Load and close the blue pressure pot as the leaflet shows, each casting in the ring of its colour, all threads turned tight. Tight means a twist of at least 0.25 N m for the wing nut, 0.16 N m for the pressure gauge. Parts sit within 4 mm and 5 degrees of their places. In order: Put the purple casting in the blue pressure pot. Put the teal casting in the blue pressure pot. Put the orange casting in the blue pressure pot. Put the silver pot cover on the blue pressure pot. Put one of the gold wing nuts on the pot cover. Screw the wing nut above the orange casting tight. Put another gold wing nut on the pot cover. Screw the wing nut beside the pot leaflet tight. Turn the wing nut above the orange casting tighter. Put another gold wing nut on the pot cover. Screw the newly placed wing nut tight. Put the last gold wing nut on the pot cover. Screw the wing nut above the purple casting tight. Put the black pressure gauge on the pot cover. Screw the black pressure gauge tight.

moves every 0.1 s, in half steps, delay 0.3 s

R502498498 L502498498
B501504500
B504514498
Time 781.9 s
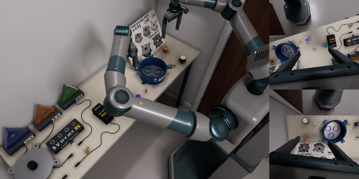C554 R560731540500600500425500434128e643676524 L485721441500600500425500434128e484668357

B509527496
B513540495
B516550495
B518556494
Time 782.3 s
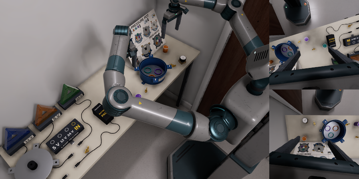C554 R557730538500600500424499434128e639676522 L482721440500600500425499434128e479668355

B519559493
B518558493
B517554494
B514546495
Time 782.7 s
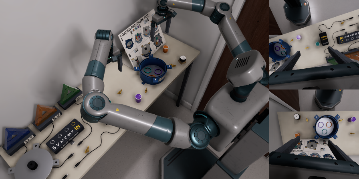C554 R535731529500600500423500436128e619676512 L459722432500600500424500435128e457669349

B511536496
B507523497
B503510499
hold
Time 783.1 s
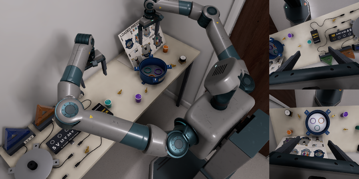C554 R518731522501600500422501437128e602676504 L440722426501600500423501436128e437668343

hold
hold
hold
hold
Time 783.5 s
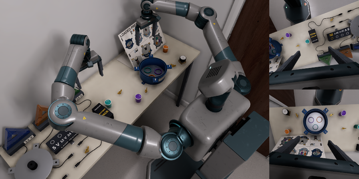C554 R518730522500600500422500437128e601676503 L440721426500600500423500437128e435668342

hold
hold
hold
hold
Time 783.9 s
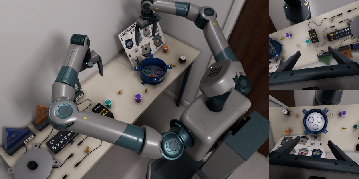C554 R517731521500600500422500437128e600676503 L439722426500600500423500437128e435668342

hold
hold
R499510478500502500460
R495522455500506500460
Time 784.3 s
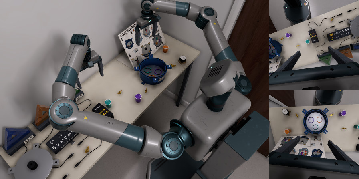C554 R517731522500600500422500437128e600676503 L439721426500600500423500437128e435668342

R491540426500512500460
R486550405500518500480
R484560390500522500500
R484564382500524502500
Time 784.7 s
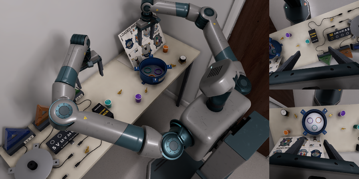C554 R516734516500600500421500439072e600676503 L439721426500600500423500437128e435668342

R482566380498526502500
R482566380498526502500e468516495
R482564380498526500500
R484564378498526500500
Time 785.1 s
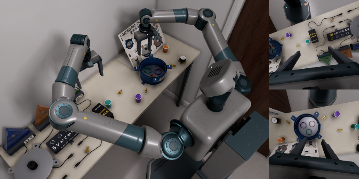C554 R513743499500600501414500450068e599679504 L439721426500600500423500437128e435668342

R484564378498526500500
R484566378498526502500
R484566380498526502500
R482566380500524502500
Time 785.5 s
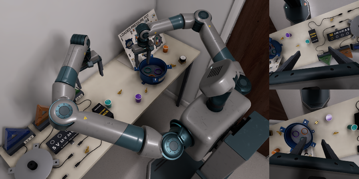C554 R510754480500600501407500463068e592681502 L439721426500600500423500437128e435668342

R483566384500524500500
R484568392500522500500e429526473
R488568407498520500500e437528474
R491568424498516502500
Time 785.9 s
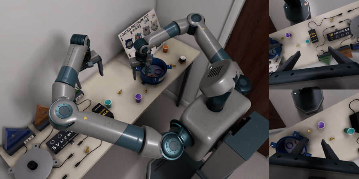C554 R507765462500600501403500476068e582684499 L439721426500600500423500437128e435668342

R496564447
R497558465
R499546482
R501534492500502500500
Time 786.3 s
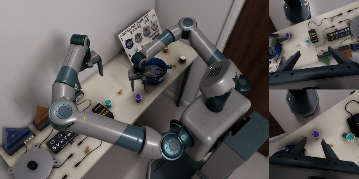C554 R505776449500600500401500485068e573689495 L439721426500600500423500437128e435669342

hold
hold
R502502498
hold
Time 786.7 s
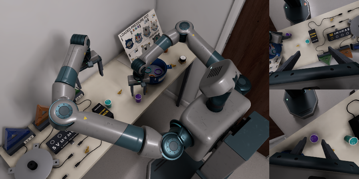C554 R504782447500600500401500486068e571693495 L439721426500600500423500437128e435669342

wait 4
R504498501
R506496501
hold
hold
hold
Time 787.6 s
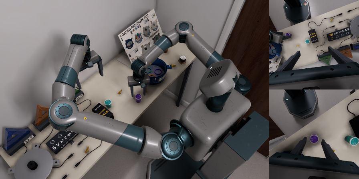C554 R504783446500600500401500487068e571693495 L439721426500600500423500437128e435669342

hold
R502520500
R502540500
R502556500
R502556500
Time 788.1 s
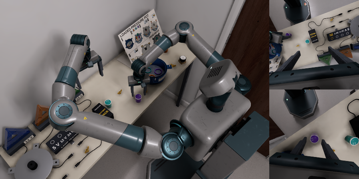C554 R505782447500600500401500487068e571693495 L439721426500600500423500437128e435669342

R502546500
R504534501
hold
hold
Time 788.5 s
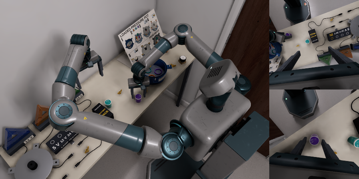C554 R505791447500600500401500487068e570699495 L439721426500600500423500437128e435669342

hold
hold
R502498498500500502460
R502498498500500502460
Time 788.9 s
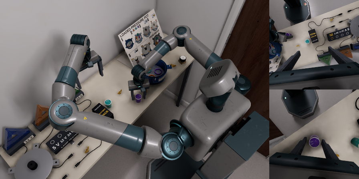C554 R505794447500600500401500487068e570701495 L439721426500600500423500437128e435669342

R502498498500500500460
R502498498500500500490
R502496500500500500490
R504476501500500500490
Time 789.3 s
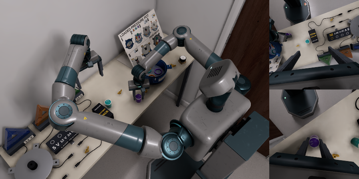C554 R505794447500600500401500487043e570701495 L439721426500600500423500437128e435669342

R507452507500504500500
R516426525500520500500e530450513
R529408549500542500500
R544400580500562500500
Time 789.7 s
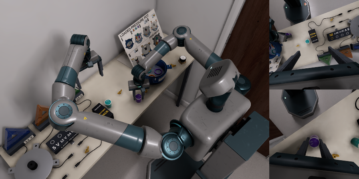C554 R505793447500600500401500487043e571699495 L439721426500600500423500437128e435669342

R557400602500574500500
R567408617500582500500
R576418627500584500500e624454537
R581430632500586500500e625460531
